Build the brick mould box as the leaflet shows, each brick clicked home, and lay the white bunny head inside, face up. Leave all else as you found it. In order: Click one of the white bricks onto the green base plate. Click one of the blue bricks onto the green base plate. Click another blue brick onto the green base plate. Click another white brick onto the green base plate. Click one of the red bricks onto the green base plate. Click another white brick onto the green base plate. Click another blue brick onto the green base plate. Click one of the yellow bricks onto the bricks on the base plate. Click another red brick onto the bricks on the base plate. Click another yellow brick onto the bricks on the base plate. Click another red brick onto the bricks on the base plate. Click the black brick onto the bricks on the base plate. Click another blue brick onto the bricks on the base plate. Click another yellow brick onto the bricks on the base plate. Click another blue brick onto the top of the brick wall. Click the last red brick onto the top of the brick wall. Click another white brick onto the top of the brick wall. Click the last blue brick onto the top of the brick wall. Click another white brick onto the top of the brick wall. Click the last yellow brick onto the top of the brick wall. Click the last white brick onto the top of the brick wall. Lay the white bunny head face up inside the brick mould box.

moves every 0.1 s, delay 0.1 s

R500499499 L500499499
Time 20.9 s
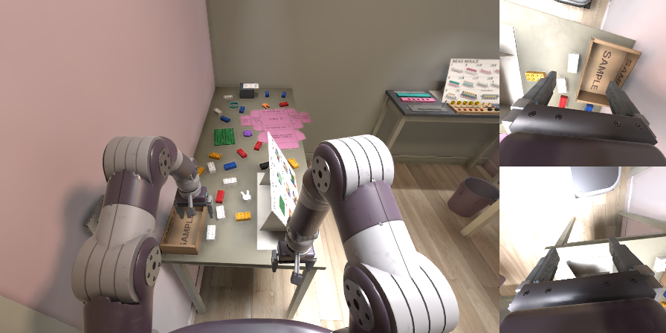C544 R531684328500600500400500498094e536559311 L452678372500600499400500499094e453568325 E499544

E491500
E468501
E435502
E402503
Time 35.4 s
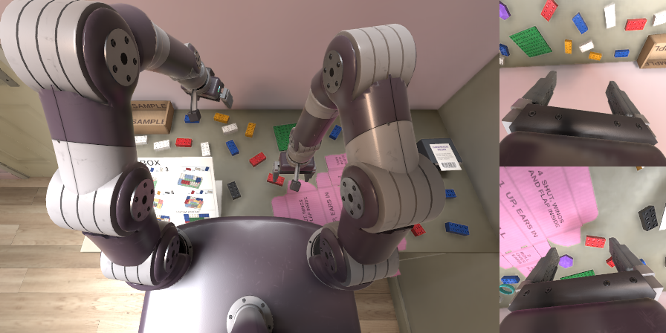C563 R533678332500600500400500500094e537553314 L472638379513591540405500531094e457540303 E500563

B538481500
B533484500
B527487500
B520490499
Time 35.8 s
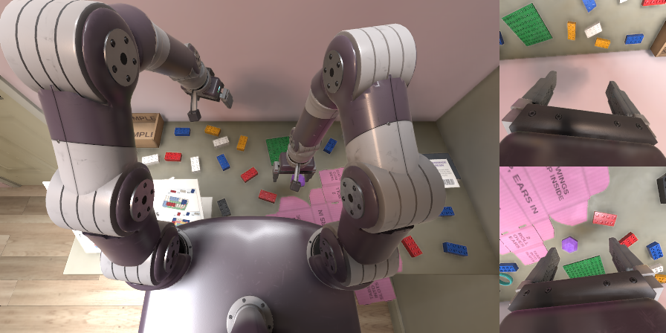C563 R533678331500600500400500500094e536553312 L472638379513591540405500531094e456540301 E500563

B514493499
B508496500
hold
hold
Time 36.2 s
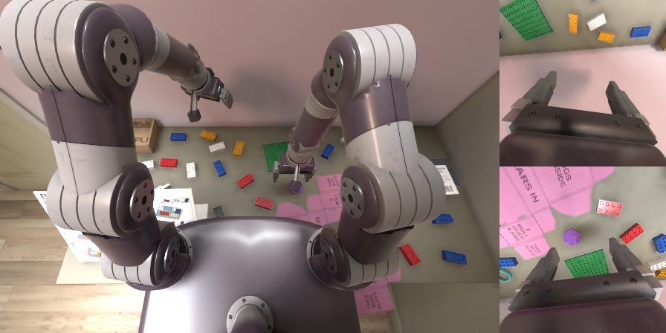C563 R533678331500600500400500500094e537553314 L472638379513591540405500531094e457540302 E500563

R503499499500501500500 L496501498500501501500
R510501500500503500460 L491504499499503502460
R524503502500508500460 L479511498498506503460
R537504502500512500469 L467517496497510505460
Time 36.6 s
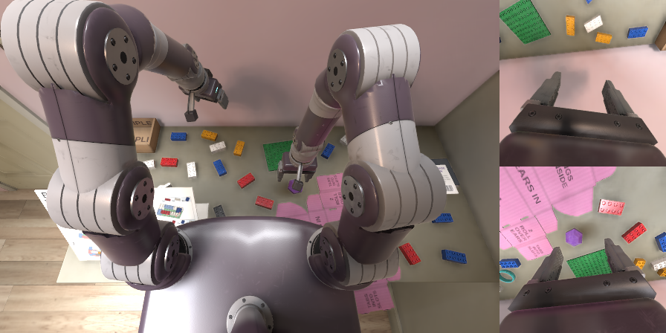C563 R539679332500600500400500506054e541554316 L467641379513592538407498536054e456541305 E500563

R547505500500515500500 L457521494497513507484
R552506497500517499500 L452524493496514508500
R554506496500518499500 L450525492496515508500
R555506495500518499500 L450524493496515508500
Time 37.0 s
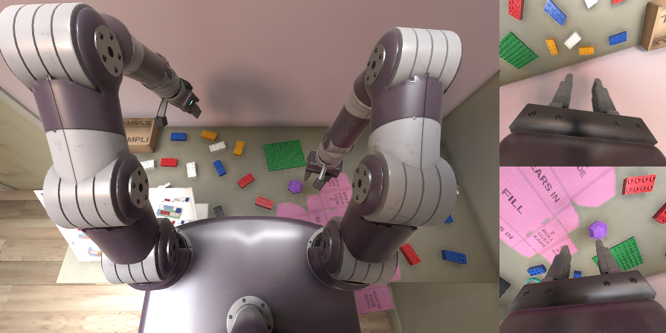C563 R557682332499600500404500527048e553556317 L450649377511595531415493552038e450544309 E500563

R555506493500518499500 L450525492495516508500
R555506491501518499500 L449525493495516507500
R555506488501518499500 L449525493495515507500
R554505486500518499500 L450525492495515507500
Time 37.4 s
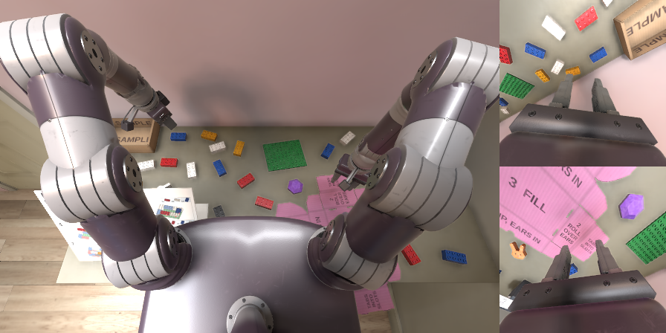C563 R581685329499600500414499551048e572559315 L428661374508597521431490572038e439551316 E500563

R553505484500518499500 L449525493495516506500
R553506482500518499500 L449524493495516506500
R552506480499518499500 L449524493495516505500
R552506478499518499500 L449524493495516505500
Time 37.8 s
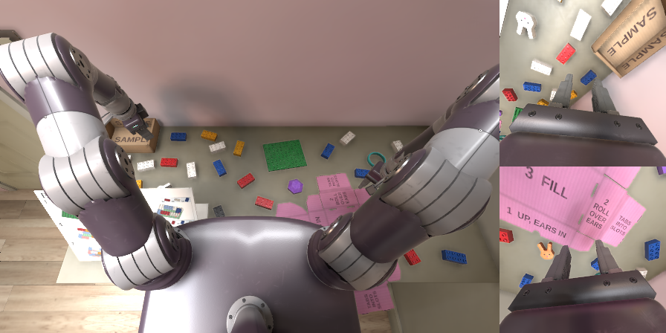C563 R607688321499600500434499575048e592564306 L404673371505599511454493589038e423564323 E500563

R550506475500518499500 L450525493495516505500
R549506473500518498500 L450524494495516505500
R548506471499518498500 L450525494495516504500
R547506470499517499500 L452525494496515503500
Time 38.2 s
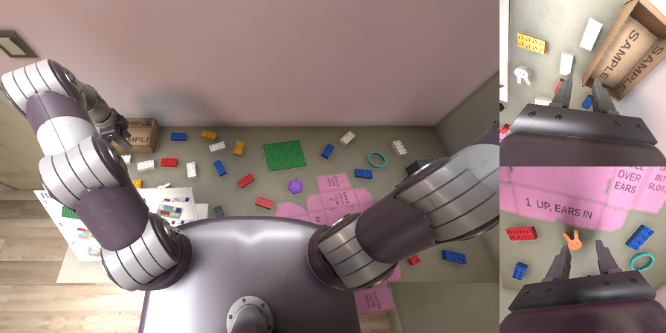C563 R628691310499600500456499590048e604570296 L382684368502600502477499597038e411579326 E500563

R546506468500518499500 L460523495498513502500
R544507466500518499500 L470519497500510502500
R543507465499518499500 L483513499501505502500
R543506463499518499500 L493508499
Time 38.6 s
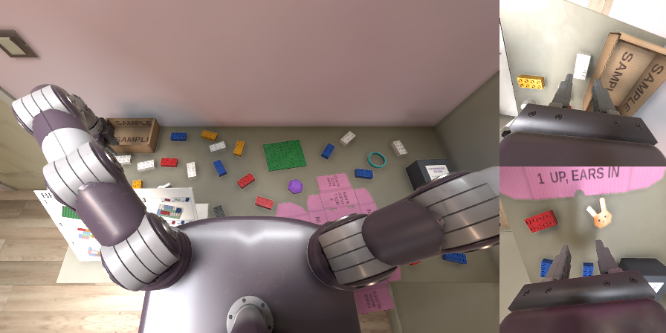C563 R645693298499600501478499598048e612575288 L370693367501600500492501600038e404590326 E500563

R542506461500518499500 L498503500
R539507461500518499500 L500501500
R536508461499517499500
R532509463499515499500
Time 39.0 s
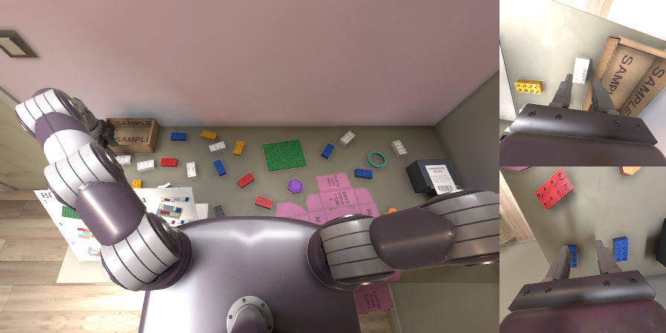C563 R664697279499600501508500600048e620586274 L369694367500600500492500600038e403592326 E500563

R523509472500511499500
R514508482500507499500
R507506492499504499500
R502504497
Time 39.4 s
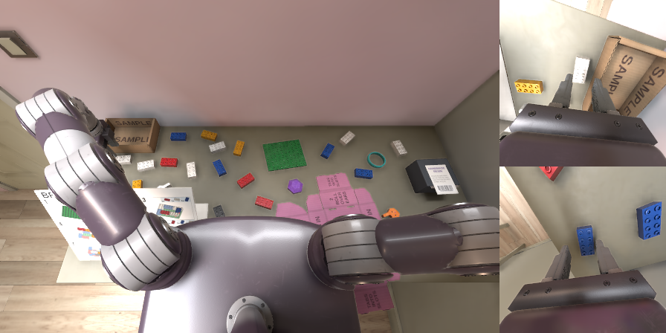C563 R671701271500600500520500598048e623594269 L369694367500600500492500600038e403592326 E500563

hold
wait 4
R499499500
hold
R499499499 L499500500
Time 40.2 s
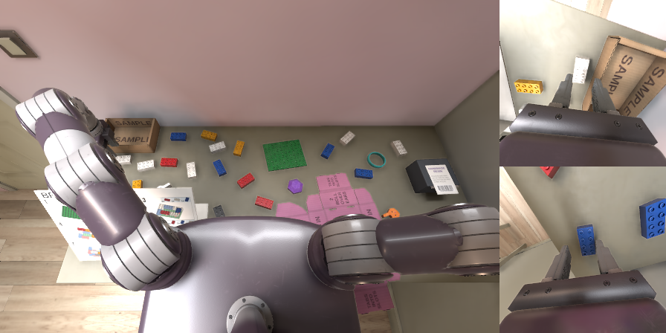C563 R671701271500600500520500598048e623594269 L369694367500600500492500600038e403592326 E500563

hold
hold
L501499498500501500503
L502501497
